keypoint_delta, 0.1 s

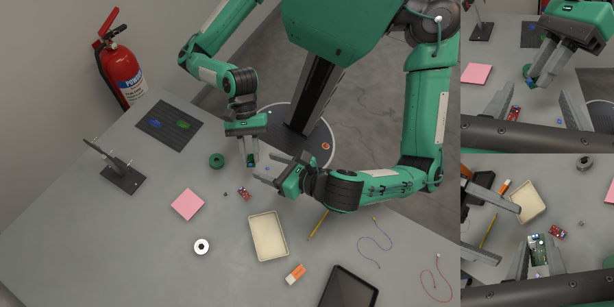R 59 628 311, 16 71 -69, -95 30 9, 24. L 97 607 278, -68 52 52, 65 9 76, 66. Camera 768, 0 89 46, 100 0 0

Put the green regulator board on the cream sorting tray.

R500500500477507502522492498 L496506505
